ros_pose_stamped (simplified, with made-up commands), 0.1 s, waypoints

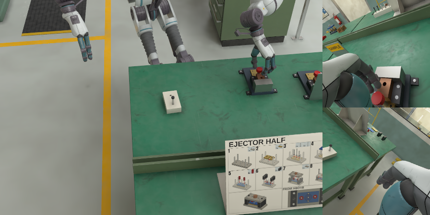R 539 -605 264, 0 0 -100, 100 0 0, 119, tips 21 -14 152, 30 130 154, 6 130 155. L 824 182 88, 0 -2 -100, -94 -34 1, 38, tips 22 -29 153, 34 -87 154, 9 -87 154. Base. Camera 1981 -800 1326, -65 25 -72, 39 92 -2
right_pose: {position: {x: 0.5395, y: -0.6052, z: 0.2644}, orientation: {x: 0.707, y: 0.707, z: 0.000, w: 0.000}}
right_gripper: {position: 0.1190}
right_thumb: {thumb_x: 0.0213, thumb_y: -0.0135, thumb_z: 0.1519}
right_index: {index_x: 0.0300, index_y: 0.1296, index_z: 0.1536}
right_middle: {middle_x: 0.0057, middle_y: 0.1303, middle_z: 0.1545}
left_pose: {position: {x: 0.8238, y: 0.1822, z: 0.0878}, orientation: {x: 0.819, y: -0.573, z: 0.006, w: 0.010}}
left_gripper: {position: 0.0378}
left_thumb: {thumb_x: 0.0218, thumb_y: -0.0291, thumb_z: 0.1532}
left_index: {index_x: 0.0337, index_y: -0.0873, index_z: 0.1545}
left_middle: {middle_x: 0.0092, middle_y: -0.0874, middle_z: 0.1543}
base: {forward: 0.0000, left: 0.0000, turn_left: 0.000}

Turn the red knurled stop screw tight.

right_pose: {position: {x: 0.5400, y: -0.6051, z: 0.2643}, orientation: {x: 0.707, y: 0.707, z: 0.000, w: 0.000}}
left_pose: {position: {x: 0.8247, y: 0.1810, z: 0.0874}, orientation: {x: 0.958, y: -0.285, z: 0.003, w: 0.000}}
left_gripper: {position: 0.0383}
left_thumb: {thumb_x: 0.0225, thumb_y: -0.0292, thumb_z: 0.1533}
left_index: {index_x: 0.0336, index_y: -0.0879, index_z: 0.1546}
left_middle: {middle_x: 0.0086, middle_y: -0.0874, middle_z: 0.1550}
base: {forward: 0.0000, left: -0.0004, turn_left: 0.000}
